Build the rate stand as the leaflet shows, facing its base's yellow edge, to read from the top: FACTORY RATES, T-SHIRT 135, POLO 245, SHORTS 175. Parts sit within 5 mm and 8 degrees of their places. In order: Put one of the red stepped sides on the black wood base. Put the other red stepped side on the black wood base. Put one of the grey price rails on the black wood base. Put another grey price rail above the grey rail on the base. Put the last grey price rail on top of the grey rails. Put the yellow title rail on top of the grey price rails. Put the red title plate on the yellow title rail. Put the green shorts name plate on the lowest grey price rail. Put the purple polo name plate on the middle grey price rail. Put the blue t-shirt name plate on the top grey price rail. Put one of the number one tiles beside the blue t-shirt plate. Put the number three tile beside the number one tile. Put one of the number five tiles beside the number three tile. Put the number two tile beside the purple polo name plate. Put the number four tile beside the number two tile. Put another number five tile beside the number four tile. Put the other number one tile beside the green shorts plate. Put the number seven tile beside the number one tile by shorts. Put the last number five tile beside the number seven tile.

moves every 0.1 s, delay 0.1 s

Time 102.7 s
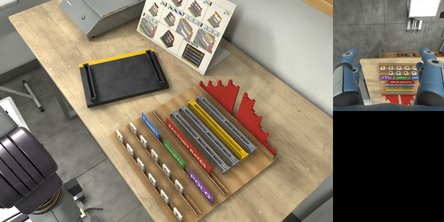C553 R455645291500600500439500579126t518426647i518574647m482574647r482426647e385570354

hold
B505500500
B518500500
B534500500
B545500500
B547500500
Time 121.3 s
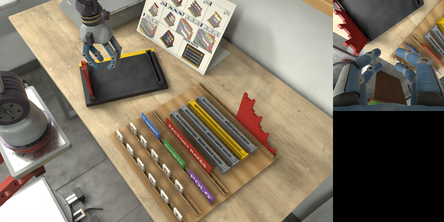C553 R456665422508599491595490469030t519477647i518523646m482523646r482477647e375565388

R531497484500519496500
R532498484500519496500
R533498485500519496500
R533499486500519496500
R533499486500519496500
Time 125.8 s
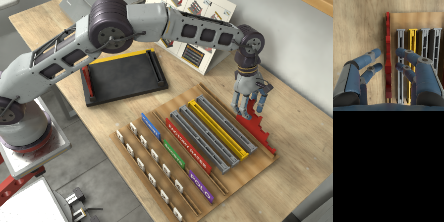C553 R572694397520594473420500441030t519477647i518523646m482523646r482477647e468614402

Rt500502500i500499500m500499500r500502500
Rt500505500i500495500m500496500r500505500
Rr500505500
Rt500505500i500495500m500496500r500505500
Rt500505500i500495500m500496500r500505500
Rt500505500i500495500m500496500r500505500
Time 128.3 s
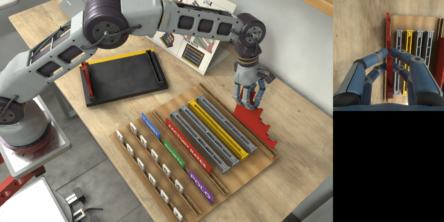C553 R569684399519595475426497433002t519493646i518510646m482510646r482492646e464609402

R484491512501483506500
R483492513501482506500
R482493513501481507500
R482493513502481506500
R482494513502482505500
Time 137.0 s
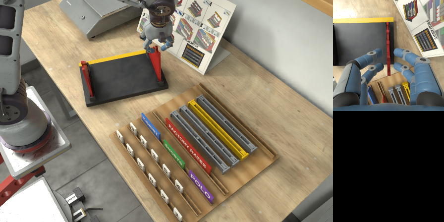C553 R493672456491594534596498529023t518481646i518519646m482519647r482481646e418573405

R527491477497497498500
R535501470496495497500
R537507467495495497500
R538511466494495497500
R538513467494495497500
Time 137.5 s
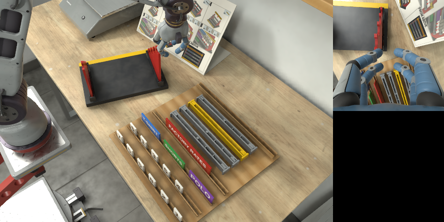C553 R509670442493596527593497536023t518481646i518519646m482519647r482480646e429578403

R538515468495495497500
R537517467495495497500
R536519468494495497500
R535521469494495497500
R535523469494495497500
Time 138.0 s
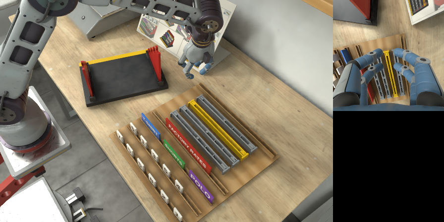C553 R530679424496599516589496546023t518481646i518519646m482519647r482480646e445589400

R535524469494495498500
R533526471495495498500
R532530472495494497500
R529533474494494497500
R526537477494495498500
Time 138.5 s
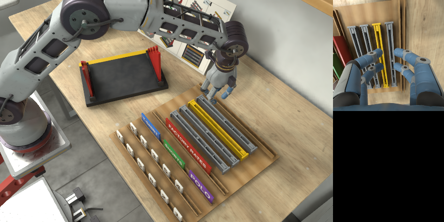C553 R546692409498600508584498554023t518481646i518519646m482519647r482480646e458600397

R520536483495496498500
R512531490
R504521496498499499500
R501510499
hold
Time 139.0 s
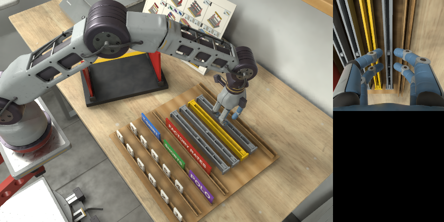C553 R555709401500600500581500559023t518481646i518519646m482519647r482480646e467612395

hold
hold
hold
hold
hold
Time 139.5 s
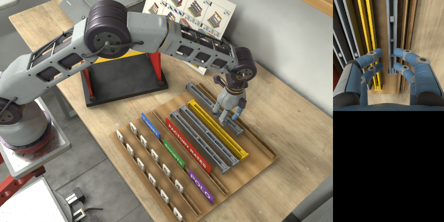C553 R555709401500600500581500559023t518481646i518519646m482519647r482480646e467612396

R496494507
R490489516500499500500
R482491529
R478499536500499500500
R480506533501499500500
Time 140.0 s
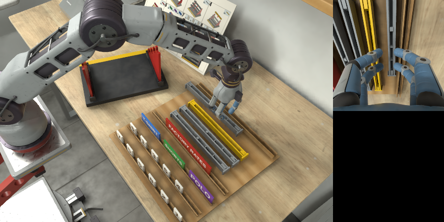C553 R550706410500600500580500560023t518481646i518519646m482519647r482480646e462606401

R486511521501499500500
R493508510
R498503504
hold
hold
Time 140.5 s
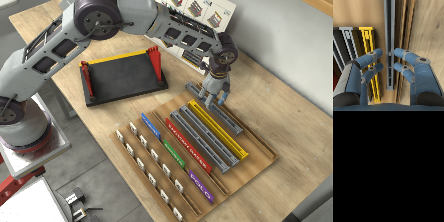C553 R545709418500600501579499561023t518481646i518519646m482519647r482480646e461605404

R501506500
R501513501499500501500
R500515501
R500512500500500500500
R500507500
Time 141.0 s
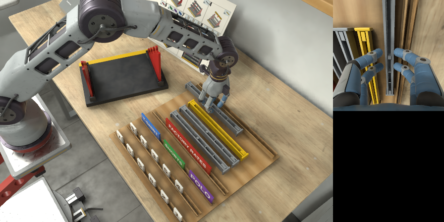C553 R545714418499600500579501561023t518481646i518519646m482519647r482480646e463607404

R500503500
Rm500502500
Rt500501500i500500501m500500501r500501500
Rt500504500i500496500m500497500r500504500
Rt500504500
Rt500504500i500495500m500496500r500504500
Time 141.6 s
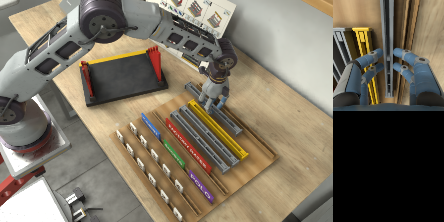C553 R545715418500600500579500561018t518483647i518517647m482517647r482483647e463607404

Rt500501500i500499500m500499500r500501500
Rt500509496i500486494m500487495r500513495
Rt500519491i500474486m500474487r500526487
Rt500524487i500466480m500466481r500533481
Ri500467482r500532482
Rm500468482
Rt500522489
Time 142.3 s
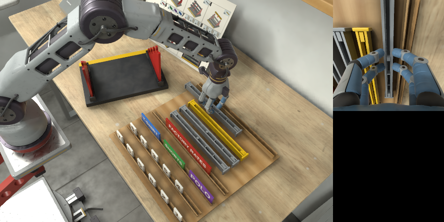C553 R545715418500600500579500561014t519485646i518515646m482515646r482485645e463608404

Ri500467482
hold
R500498500
R498488501500501500500
R496475503500504500500
R488464507500510500500
R481458512500515500500
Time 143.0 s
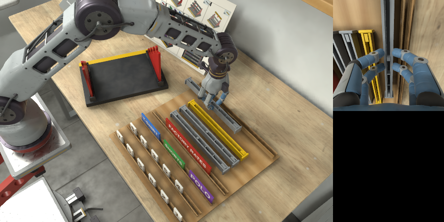C553 R542706420500600500584500555014t519485646i518515646m482515646r482485645e459602404

R474457516500518499500
R471459518500519500500
R469461519500520500500
R468464520500520500500
R466466521500519500500
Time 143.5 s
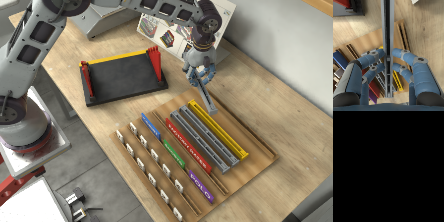C553 R527684429501600500598499522014t519485646i518515646m482515646r482485645e441586407

R465467522501519500500
R463468523501519500500
R462470523500519501500
R462473524500519501500
R461475524501519500500
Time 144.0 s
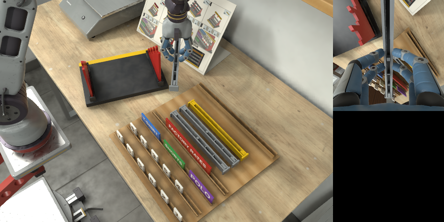C553 R507668442501600500599499487014t519485646i518515646m482515646r482485645e423576408

R459477525501519500500
R458479526500519500500
R458484526500519500500
R457487526501520500500
R456493527501520501500
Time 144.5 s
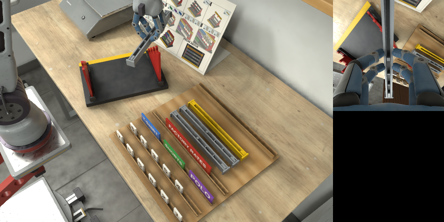C553 R484658455503600501588498452014t519485646i518515646m482515646r482485645e405569407

R455499527501519501500
R457509526501519500500
R459517525501519500500
R464527522501519501500
R470536519501519500500
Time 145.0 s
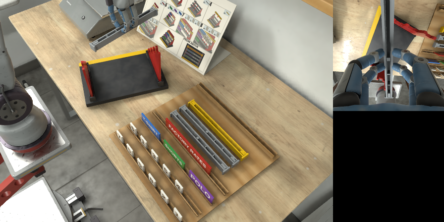C553 R461665469503600501565499424014t519485646i518515646m482515646r482485645e396568407

R477543514501520500500
R483547511501519500500
R488549507501518500500
R492549504501517500500
R496542502501512500500
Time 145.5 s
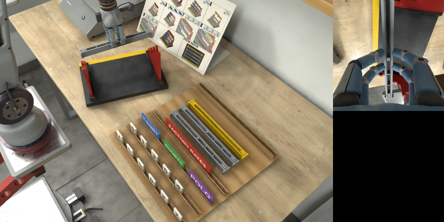C553 R453690474503600501536500407014t519485646i518515646m482515646r482485645e402570417

R498532501501507500500
R499517500
hold
hold
hold
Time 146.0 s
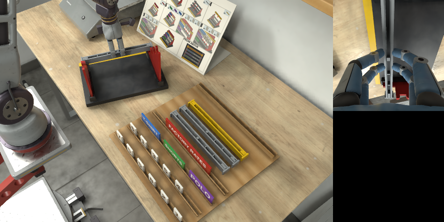C553 R452699475503600502530500405014t519485646i518515646m482514645r482485645e405572421

hold
R498503500
R497506500500499500500
R497508501
R499508501
R502506501
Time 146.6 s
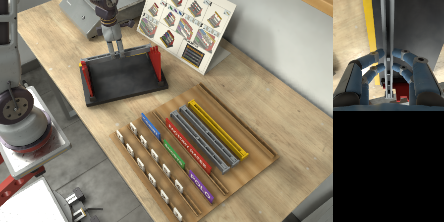C553 R451702475503600502531500405014t519485646i518515646m482514645r482485645e406573422

R504503500
R503503501499500501500
R501505500
R500506500500500501500
R499505500500500502500
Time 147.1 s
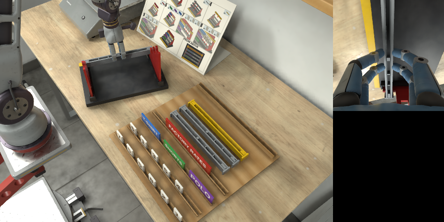C553 R452704475502600501530500405014t519485646i518515646m482514645r482485645e408574424

R499504500
R499502499
R499501499
hold
hold
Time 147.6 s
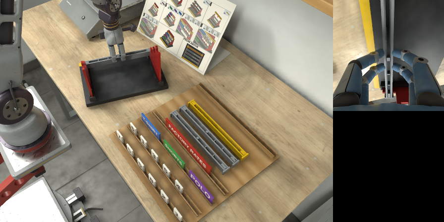C553 R452705475501600501531500405017t518484646i518516646m482516646r482484646e409575425

Rt500512495i500482492m500482492r500517493
Rt499500500i500499500m500499500r500501500
Rt500499500i500501500m500501500r500499500
R500501500
Rt500500499
Rt500499500i500501500m500501500r500499500
Rt500497500i500503500m500503500r500497500
Rt500497500
hold
Ri500502500m500502500
R500495500i500499500m500499500
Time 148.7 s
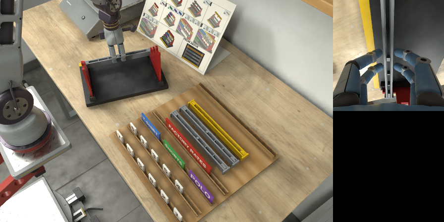C553 R452706475501600501531500405025t518480646i518520646m482520646r482480646e409575425

R500485499t500504499i500493498m500493498r500506498
R503480492500497500500t500498501i500501501m500501501r500499501
R507482480500492500500t500503500i500495499m500495499r500505499
R511486469500487500500t500499501i500503501m500503501r500498501
R514490463500483500500
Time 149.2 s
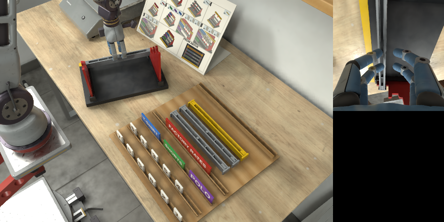C553 R455697467501600501541501409019t518482646i518517646m482516645r482483645e405571417

R517494460499481500500r500497501
R519496460499480500500
R521497461499480500500
R522498461500481500500
R524499462500481500500
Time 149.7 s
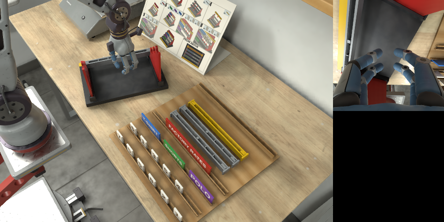C553 R465695446500600501570501429023t518481646i518520646m482519646r482480646e406569407

R525500463499480499500
R527501464499480499500
R528501465499480500500
R529502467499480500500
R530502468499480500500
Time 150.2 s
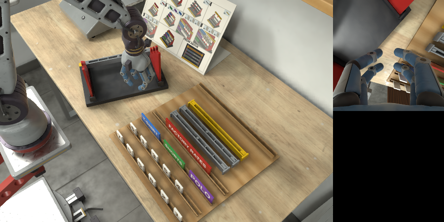C553 R480696427500600501591500460023t518481646i518520646m482519646r482480646e413571402

R531503468500481500500
R532503469500481500500
R533504470499480499500
R535504472499480499500
R535505473500481500500
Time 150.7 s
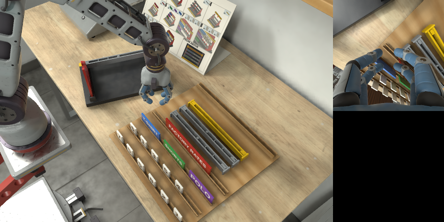C553 R498697410500600500600500495023t518481646i518520646m482519646r482480646e425575398

R536505474500481500500
R537506476500480499500
R538506477499480499500
R539507479499481500500
R539508480500481500500
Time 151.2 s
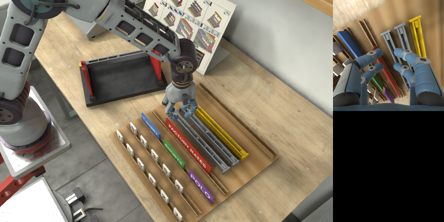C553 R516700398500600500596500528023t518481646i518520646m482519646r482480646e437582394

R539511482500481499500
R539512483500481499500
R535514487500484500500
R527516491500490500500
R517514496500495499500
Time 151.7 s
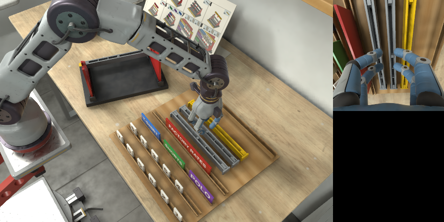C553 R537707389499600500582500558023t518481646i518520646m482519646r482480646e455597389

R508507498
hold
hold
hold
R498506500499500500500
R498513500
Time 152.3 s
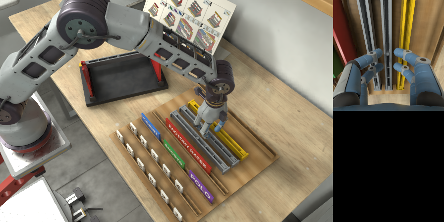C553 R539709389500600500581500559023t518481646i518520646m482519646r482480646e457599389

R499515501
R500513500
R500507500
R500502500
hold
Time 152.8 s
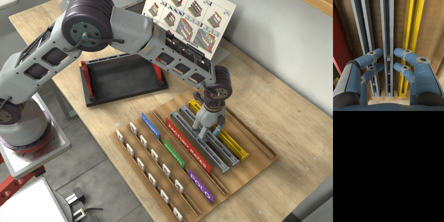C553 R538715389500600500581500559023t518481646i518519646m482519646r482480646e459601389

Rt500503500i500497500m500498500r500502500
R500500500t500505500i500496500m500496500r500504500
Ri500496500
Rt500499500i500496500m500496500r500504500
Rt500501500i500499500m500499500r500501500
Rt500511496i500486495m500487495r500513495
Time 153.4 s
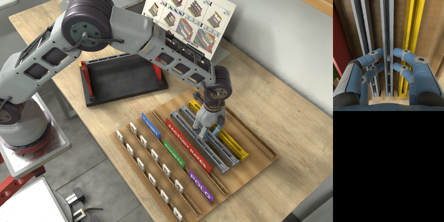C553 R538715389500600500581500559019t518483647i518517647m482517647r482483647e459601389

Rt500520491i500474487m500475487r500526487
Rt500525487i500466480m500466481r500533481
Ri500467481m500467482r500532482
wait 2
R500488500
R499476501500501500500
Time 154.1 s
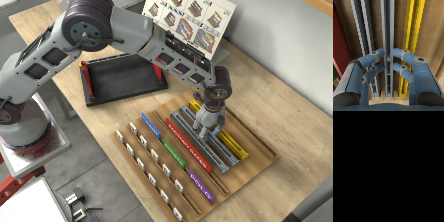C553 R538715389500600500581500559014t518486646i518515646m482515645r482485645e458600389

R495463505500505500500
R490457510500510500500
R483453515500514500500
R479457519500517500500
R476460522500518500500
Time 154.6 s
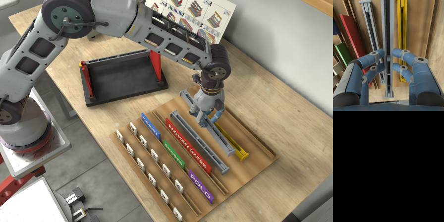C553 R533694394501600500589500545014t518486646i518515646m482515645r482485645e446588392

R474461524501518500500
R472463525501519500500
R471465527500519500500
R470467528500518501500
R470467528501518501500
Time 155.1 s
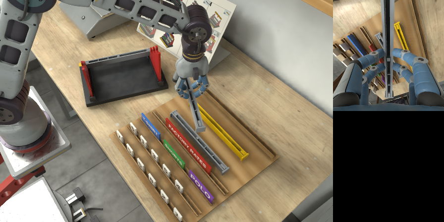C553 R519676406501600500599499515014t518486646i518515646m482515645r482485645e431579396

R469469528501518500500
R468471529500518500500
R467473531500519500500
R467475531501519500500
R465476532501518500500
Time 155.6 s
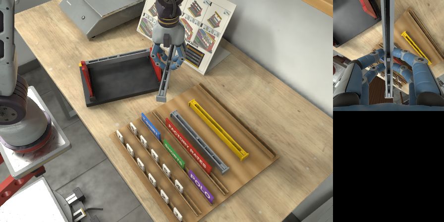C553 R500658423502600500597498477014t518486646i518515646m482515645r482485645e410570399

R465479533501518501500
R464483534501518501500
R463487534500519500500
R462492534500519500500
R462497535501518500500
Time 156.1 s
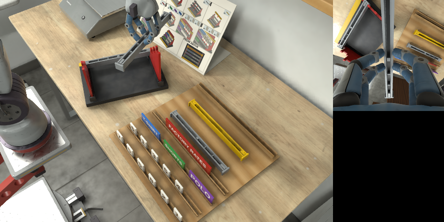C553 R481649441502600500584498445014t518486646i518515646m482515645r482485645e396566399

R463507534501518501500
R465516532501519501500
R469527528501519500500
R473534524501518500500
R480542519501518500500
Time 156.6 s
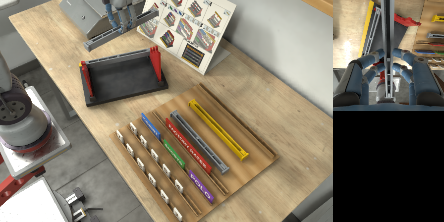C553 R462657458503600500560499420014t518486646i518515646m482515645r482485645e391566401

R485547514501518500500
R490549509501517500500
R493548505501516500500
R496540502501511500500
R498529501501506500500
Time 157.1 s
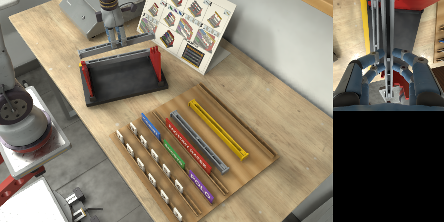C553 R456682464502600500533499405014t518486646i518515646m482515645r482485645e398568409

R500515500
R500505500
R500500500
hold
hold
hold
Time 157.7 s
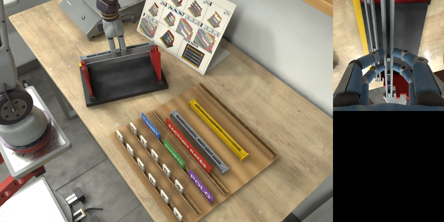C553 R456688464502600501530500405014t518486646i518515646m482515645r482485645e400569411

R498503500
R497506500500499499500
R498508500
R499508500
R502506501
R504503501
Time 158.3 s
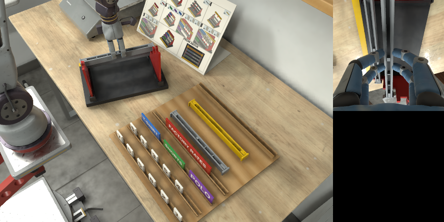C553 R455692464503600501531500405014t518486646i518515646m482515645r482485645e401569412

R503504500500500501500
R501505500500500502500
R500505500
R499505500499500501500
R499504500
